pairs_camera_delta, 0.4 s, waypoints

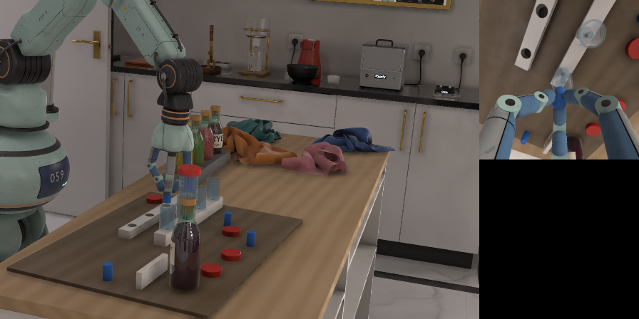R -159 62 1591, -13 95 27, 90 23 -37, 12, tips 0 -14 146, 12 7 145, -12 8 145. Base. Camera 604, 6 -97 -25

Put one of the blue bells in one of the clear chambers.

position x=+3 y=+3 z=+7 rotation rx=+3.3 ry=+0.0 rz=+1.1 grip=-12 thumb thumb_x=+0 thumb_y=+18 thumb_z=-10 index index_x=-20 index_y=-14 index_z=-15 middle middle_x=+20 middle_y=-12 middle_z=-13
